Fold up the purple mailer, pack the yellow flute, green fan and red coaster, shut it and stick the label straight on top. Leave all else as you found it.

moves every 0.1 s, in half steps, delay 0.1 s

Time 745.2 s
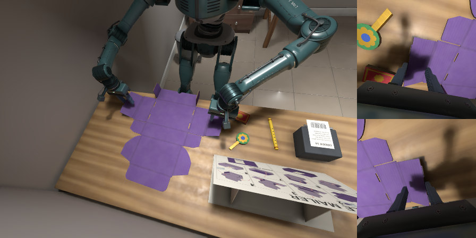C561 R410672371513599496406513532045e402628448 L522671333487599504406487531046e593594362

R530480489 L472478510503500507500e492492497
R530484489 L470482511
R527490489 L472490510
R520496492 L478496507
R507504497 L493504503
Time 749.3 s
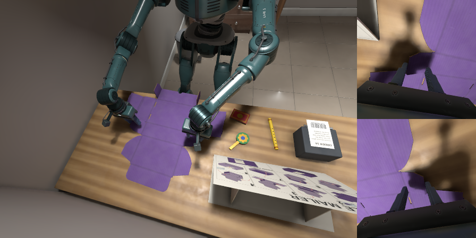C561 R421673340512599496406513532045e423619417 L494672315488599504406487531046e556601360

R519486494 L479486510502502508500e502490497
R501502498 L498504503503502507500e511496498
R482520505 L518522495
R474536509498500496500 L525536493
R478538507 L522538493
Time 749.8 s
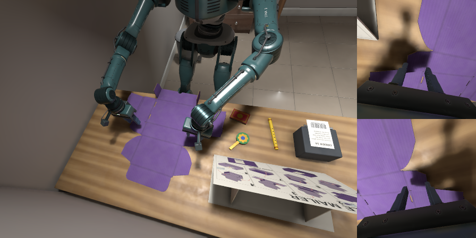C561 R420673340516599495406516531044e422619417 L495672315484599505407483532045e558599360

R491532503499500494500 L509532497502498504500
R504522498497500493500 L497524501504498508500
R511508495495500489500 L488508504504500512500
R512496496495500487500 L487496505503500514500
R512482496494500484500 L487482505506500516500
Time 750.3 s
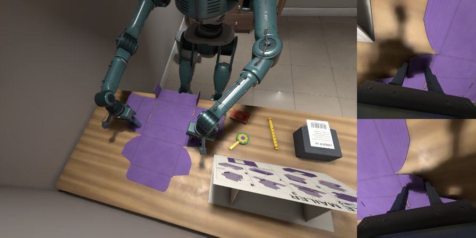C561 R420679340523597492408524531044e422621418 L495678315477597508408476531045e559604360

R512474496492500480500 L487474505508500520500
R516470494491500477500 L484470506509500523500
R516468494493500478500 L484470506507500522500
R520468492494500481500e494492501 L481470506506500519500
R525472493496500485500e496494502 L474472509504500515500
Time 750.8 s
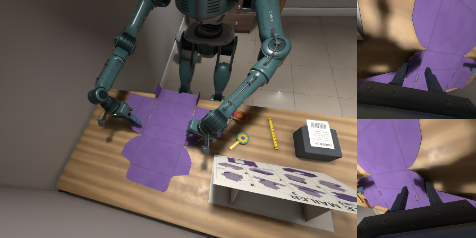C561 R424672339540591486414542529045e421621420 L492671316460591513414458529045e565605360

R531476490496500488500 L468476512504500512500
R538482487497500491500 L462482513503500509500
R542488485 L457486514
R547494484 L453492516
R547500484 L453500516e462496503
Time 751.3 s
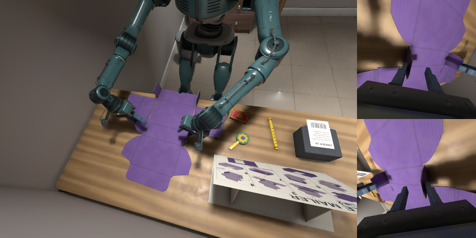C561 R433666336547587484418550528044e422621419 L482666319453587516418450528045e563605360

R543508486 L455508515e462498505
R539516486 L461516514
R535524488 L466524513
R528532490 L473532511
R523536491 L478536507
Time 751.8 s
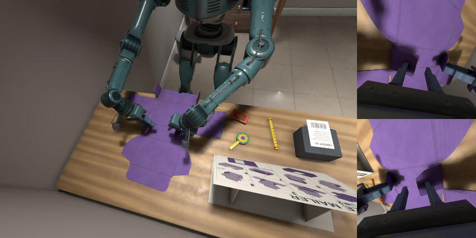C561 R444670332547587484418550527044e427623416 L471669323453587516418450528045e554606362

R513536495 L485536504
R507532497 L492532502
R503520499 L497520501
hold
hold
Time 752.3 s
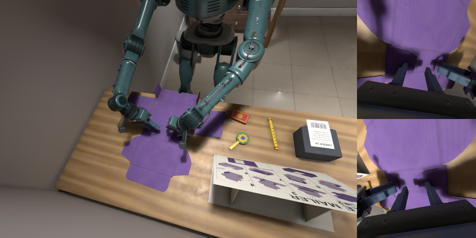C561 R447676331547587483417550527044e431623414 L469675324453587515418450528045e548610364

L498512499502500501500
hold
hold
R495486504 L508488498
R487460508 L519462494
R466442513 L539444486
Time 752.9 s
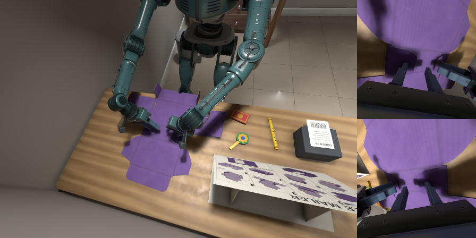C561 R447676331547587484417549527044e430624415 L469675324453587516418450528045e549609364

R448444520500500500500 L556444483500502500500e560464480
R435458523503500507500 L566460478497502491500
R435472521506500516500 L565472477494500484500
R459486513 L541484487496500488500
R487496505502500504500
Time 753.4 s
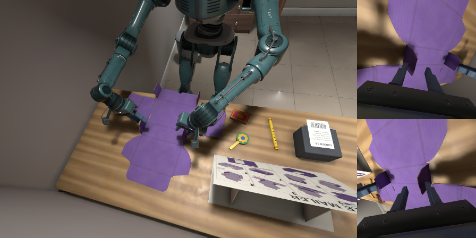C561 R433663336542590486415544529044e421621419 L483662319458590514415456529045e563601359

L501502498
hold
hold
R500500500
R498500503500502500500 L496502499 B500498503
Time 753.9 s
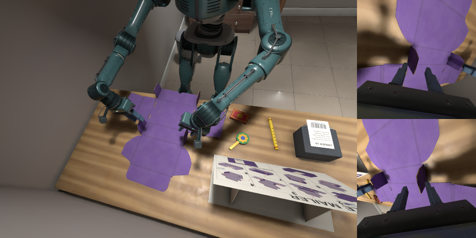C561 R431663337540591486414542529044e421620419 L485662318460591513414458530045e563600359

R495500507500504500500 L493502500500504500500 B500495507
R492502509500506500500 L490500500500506500500 B499491512
R490502510500506500500 L487500501500506500500 B499489516
R492500512500506500500 L486500500500506500500 B500488517
R493500510500506500500 L489500498500506500500 B500489515
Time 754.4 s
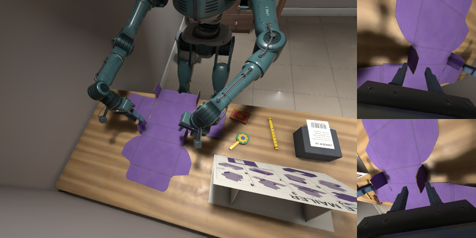C561 R431663337540591486414542529044e418622419 L485662318460591514414458529045e561600362

R493502507 L491500499 B500491511
R497500505500502500500 L496500499500502500500 B500495506
hold
hold
hold
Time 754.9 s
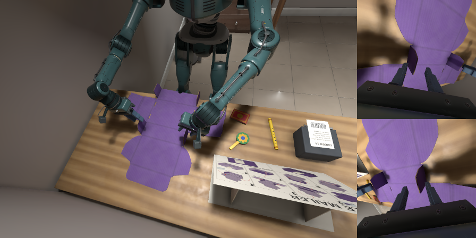C561 R431663337540591486414542529044e414624419 L485662318460590514414457529045e557601365

hold
R500498500507508493535 L513500516497492508490
R503496499512516486500 L528500534496486517500
R506494499514520483500 L538500543495484521500
R503496499516522484500 L536498547496482524500
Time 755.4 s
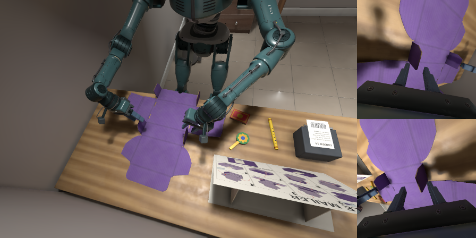C561 R431662337545589488420546538059e415623418 L489662323452587509416452525035e568601365

R501496498521526480500 L542500556494474533500
R504492498524530475500 L549498566493468541500e640514551
R507490497525534474500 L558494574493466549500e642512569
R504490498528538470500 L559492580493466556500e630514583
R502492497523532474500 L547492569496472548500
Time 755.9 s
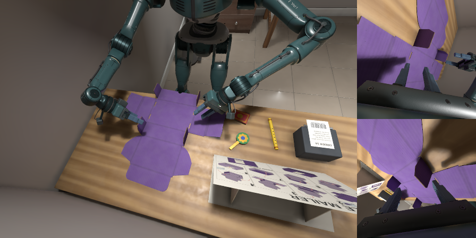C561 R432660337560579491445549568079e417620415 L502662339425565486434426508035e604605376

R502494497514522483500 L531494550498482535500
R499498497512516489500 L519498535499488526500
R498498499510514490500 L516500533500490522500e530528540
R501496498510512490500 L516498533500490522500e531540550
R501498498510512490500 L518498534500490522500e528546561
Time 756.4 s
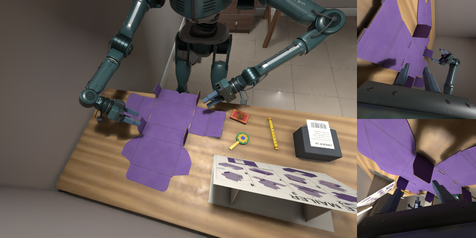C561 R432659336569571489467546583079e418618414 L510661351413541472457410502035e621609391

R502494497510514490500 L513500534499490523500e526550564
R501496498511516488500 L511506537499490523500e517552563
R499498497511514488500 L507508539499490523500e513544555
R499498497511514488500 L509508536500490522500e510532546
R502496497510514490500 L511506534500490522500e505524538
